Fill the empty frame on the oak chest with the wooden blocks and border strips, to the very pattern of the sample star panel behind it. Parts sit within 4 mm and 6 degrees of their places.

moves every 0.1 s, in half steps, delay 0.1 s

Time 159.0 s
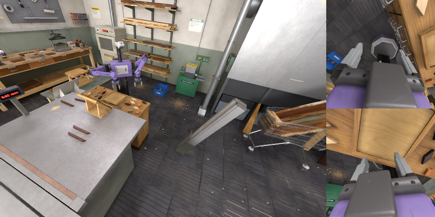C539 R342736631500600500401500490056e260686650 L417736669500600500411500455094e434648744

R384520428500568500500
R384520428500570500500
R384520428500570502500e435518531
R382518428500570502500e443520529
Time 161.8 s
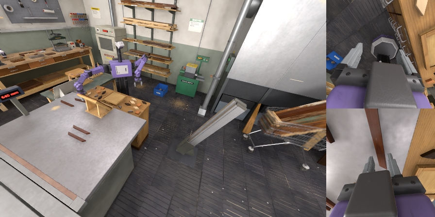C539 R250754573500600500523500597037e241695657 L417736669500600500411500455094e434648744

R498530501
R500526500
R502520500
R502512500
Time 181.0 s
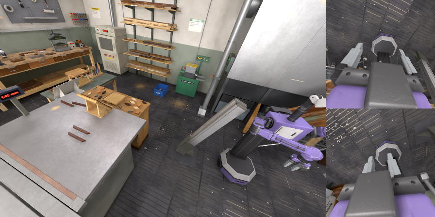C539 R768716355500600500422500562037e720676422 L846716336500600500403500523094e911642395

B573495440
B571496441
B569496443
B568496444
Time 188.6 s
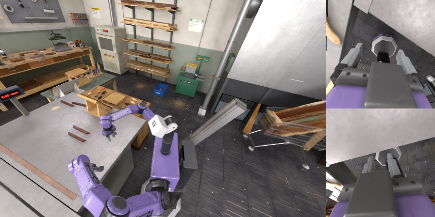C539 R405716400500600500546500589037e462676462 L401716320500600500505500600094e467642269

B511500500
hold
hold
hold
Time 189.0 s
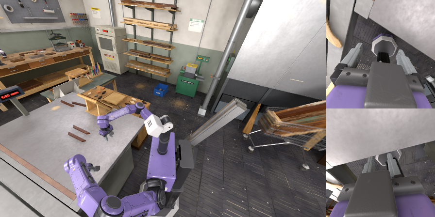C539 R401716400500600500546500589037e456676462 L398716321500600500504500600094e462642269

B504500501
B515500502
B529500504
B542500506
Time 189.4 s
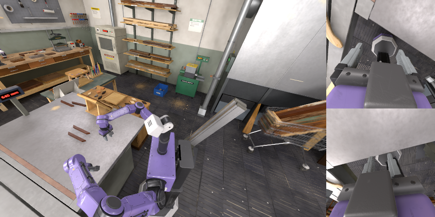C539 R399715400499600500546500589037e454676462 L395715320499600500504500600094e459642269

B552500509
B559501510
B562501510
B562501509
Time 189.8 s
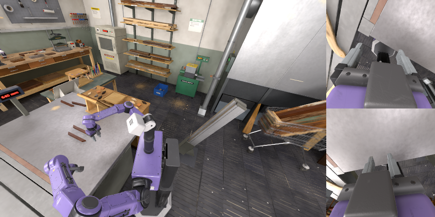C539 R373716398500600500544500590037e431676461 L372716318500600500501500600094e441642268

B558500507
B551500507
B540500506
B528500506
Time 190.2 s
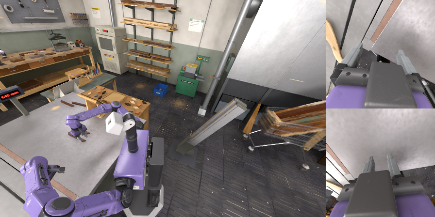C539 R348716395500600500542500591037e403676460 L349716315501600500499500600094e418642267

B514500503
hold
hold
hold
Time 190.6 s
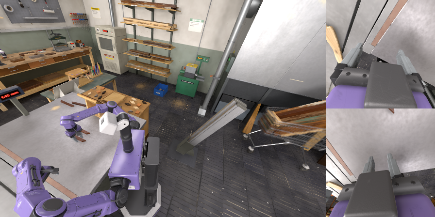C539 R343716394500600500541500591037e394676459 L344716314500600500499500600094e411642267

hold
hold
hold
hold
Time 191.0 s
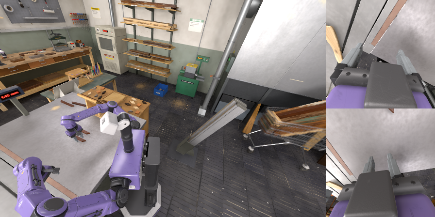C539 R343716394500600500541500591037e395676459 L344716314500600500499500600094e411642267

hold
hold
hold
R477524519
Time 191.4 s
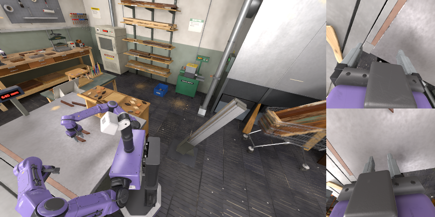C539 R344716394500600500541500591037e395676459 L345716314500600500499500600094e411642267

R457550541
R435574562500498500500
R427584573
R421590577500498500500
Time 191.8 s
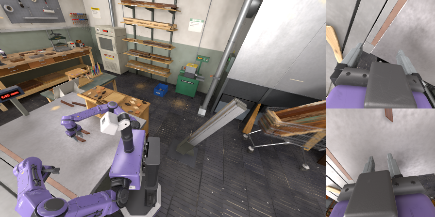C539 R336724401500600500541500591037e395679460 L345716314500600500499500600094e411642267

R419592577
R422590575500498500500
R425586572
R433576564500498502500
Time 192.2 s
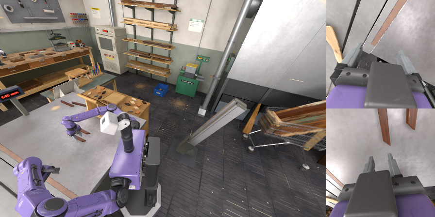C539 R323739414501600500540500592037e393685459 L345716314500600500499500600094e411642267

R441564554
R457550541501498502500
R468534529
R482520516
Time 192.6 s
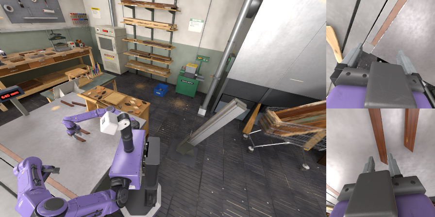C539 R313750422501600500539500592037e390690456 L345716314500600500499500600094e411642267

R490508508
hold
hold
hold
R506508499
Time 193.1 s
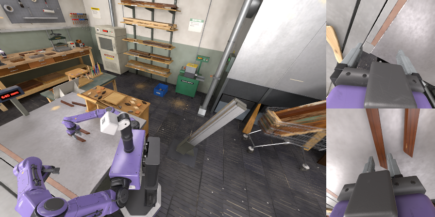C539 R311752424500600500539500592037e389692455 L345716314500600500499500600094e411642267

R510516500
R510526500
R506530499e504520509
R504530501
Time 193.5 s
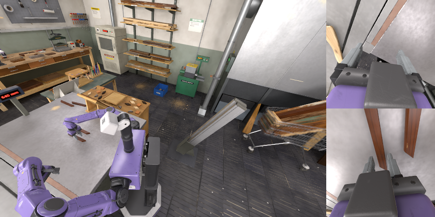C539 R313755424500600500539500592037e390693456 L345716314500600500499500600094e411642267

R502528500
R500522500
R500516500
hold
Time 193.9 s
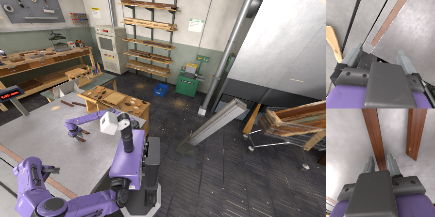C539 R313759424500600500539500592037e390696456 L345716314500600500499500600094e411642267

hold
hold
R500500500500500500478
hold
hold
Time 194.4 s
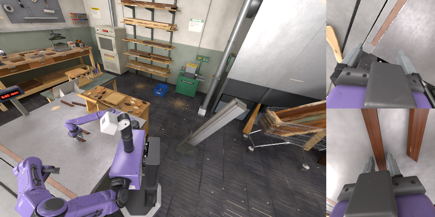C539 R313760424500600500539500592033e390696456 L345716314500600500499500600094e411642267

hold
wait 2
R500484500
R503468497
R522456479
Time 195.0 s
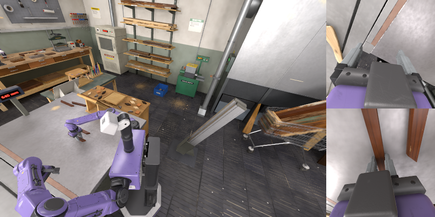C539 R313759424500600500539500592025e390696456 L345716314500600500499500600094e411642267

R543454459
R564452440500502500500
R575448428
R581446421498502500500
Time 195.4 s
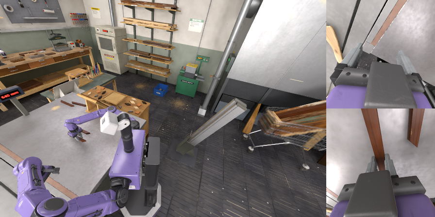C539 R320751417500600500539500592025e392692459 L345716314500600500499500600094e411642267

R581446421498502500500
R578448425e510486511
R573452429500502500500
R564458440
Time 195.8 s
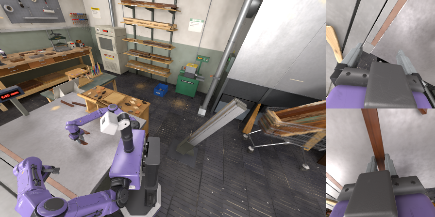C539 R334742404499600500540501592025e395689462 L345716314500600500499500600094e411642267

R554466447500502498500
R543474461
R530480470
R518488484
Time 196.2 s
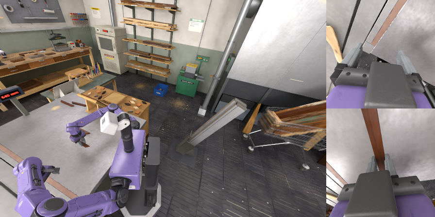C539 R343737396500600500541500591025e395686462 L345716314500600500499500600094e411642267

R508494492
hold
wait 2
B500500499
B500500494
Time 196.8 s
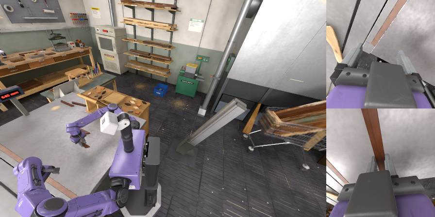C539 R344736394500600500541500591025e394686461 L345716314500600500499500600094e411642267

B500500487
B500500479
B500500472
R501500502 B500500466
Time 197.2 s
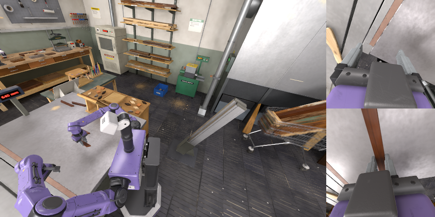C539 R345736398500600500544500590025e398686464 L343716318500600500502500600094e408642269

R501498502 L500500502 B500500460
R501498502 B500500454
L501500502 B500500448
R501500502500502502500 B500500443
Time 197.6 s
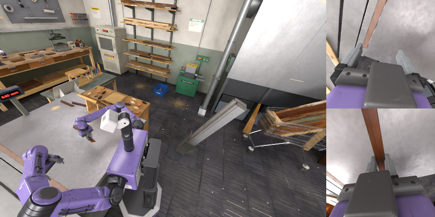C539 R351736412500600500554500584025e411686471 L340716333500600500514500599094e399642276

L501498502 B500500438
B500500433
R502498500500500500500 B500500429
B499500425
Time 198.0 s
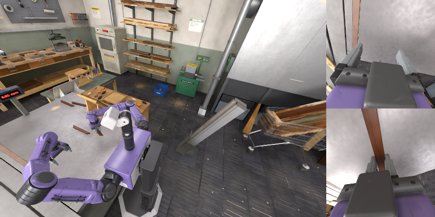C539 R364736433500600500569501572025e433686481 L338716357500600500531500595094e385642291

L501500502 B499500422
R502500500 B500500419
B500500417
L500500500 B500500415
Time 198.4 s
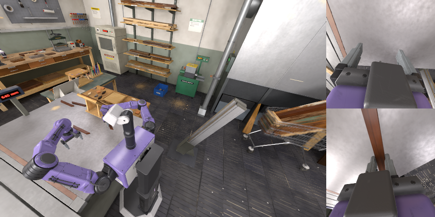C539 R384736455500600500584500555025e463686486 L342716388500600500552500585094e373642312

B500500414
B500500414
B500500414
B500500414
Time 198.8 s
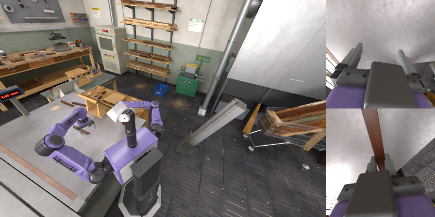C539 R412736474500600500595500532025e496686483 L354716419500600500572500569094e365642338

B500500415
B500500417
B500500420
B499500423
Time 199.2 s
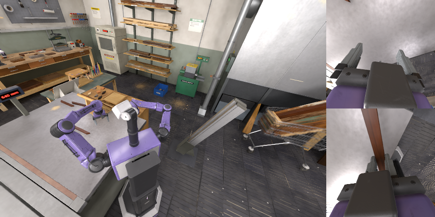C539 R444736485500600500600500507025e527686473 L374716446500600500587500549094e364642365

B499500426
B500500430
B500500434
B500500439
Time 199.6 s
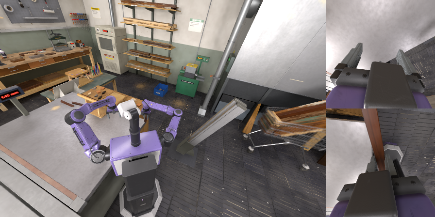C539 R473736487499600500599501485025e551686457 L396716465500600500596500529094e368642388

L498500500 B500500444
R498498500 B500500450
B500500456
B500500462
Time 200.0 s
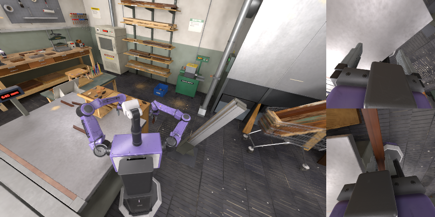C539 R495736485499600500595501468025e567686442 L416716476500600500599500512094e375642405

L498500500 B500500468
B500500475
R498498500 L499500498 B500500482
R496498499 L497500497 B500500489
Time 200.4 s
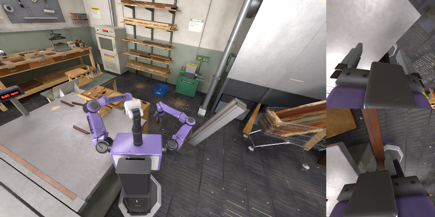C539 R508736482499600500591501459025e575686432 L428716481500600500600500502094e381642414

hold
hold
hold
R500500500
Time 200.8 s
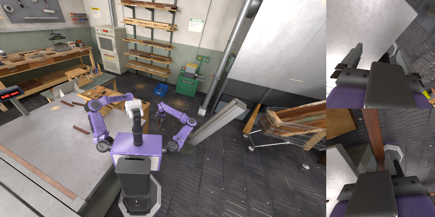C539 R510736481500600500590500457025e576686430 L430716481500600500600500500094e381642415

hold
hold
L466508489500516500460
L427518480500532500460
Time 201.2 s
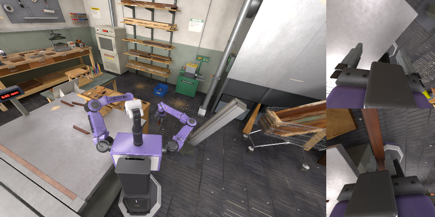C539 R510736481500600500590500457025e576686430 L430716481500600500600500500094e381642415

L392526469500548500460e402536462
L375530463500556500472e390548452
L367532461500560500500e388560446
L367534461500560500500e392570438
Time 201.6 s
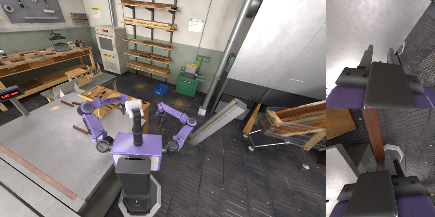C539 R510736481499600500590501457025e576686430 L415719477500600500597500477037e368646409

L367534461500560502500e399580434
L367534461500560502500
L366534461500562502500
L366534461500562502500e425614428
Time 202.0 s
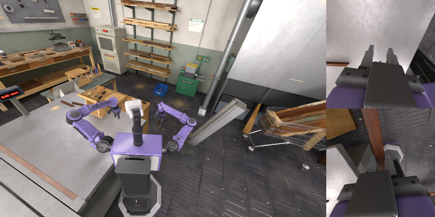C539 R510736481499600500590501457025e576686430 L392725471501600501584500445037e350659398

L367534461498562501500e434636432
L367534461498560501500e448646434
L364536460500560502500
L362534460499560504500
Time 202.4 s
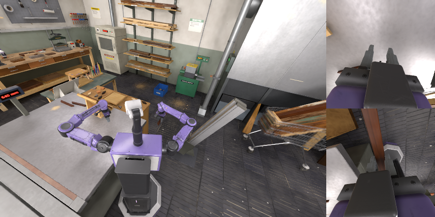C539 R510736481500600500590500457025e576686430 L370730464501600500558499419037e338681386

L362534460499560504500
L364534460499560504500e500582451
L364534460500560502500e503564453
L364534460500560502500e506552460
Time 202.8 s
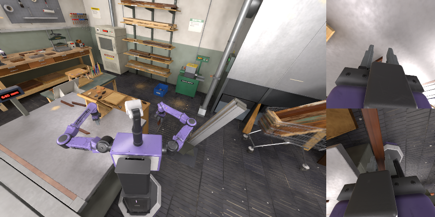C539 R510736481500600500590500457025e576686430 L348736457501600501527500404037e336700376

L364532460500560502500e506540468
L364532460500562502500
L363534464500562502500
L363534472500558502500e500500500
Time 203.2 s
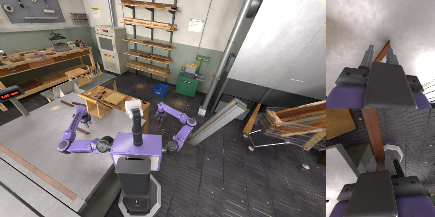C539 R510736481500600500590500457025e576686430 L325742451501600500491501400037e337708370

L369534495500544502500e494470523
L376532517500528502500e491432545
L392526535500514502500
L409520542
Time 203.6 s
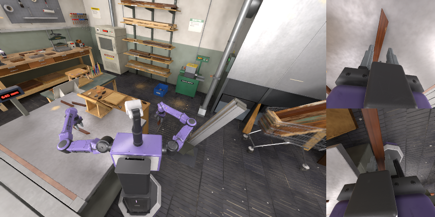C539 R509735481500600500590500457025e576686430 L303748449502600500464500407037e336705373

L429512538
L447504532503498505500
L468500523
hold
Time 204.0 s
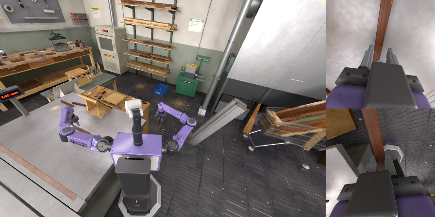C539 R510736481500600500590500457025e576686430 L291752455502600499462499408037e337688387

L494498507501500502500
L498498501
hold
hold
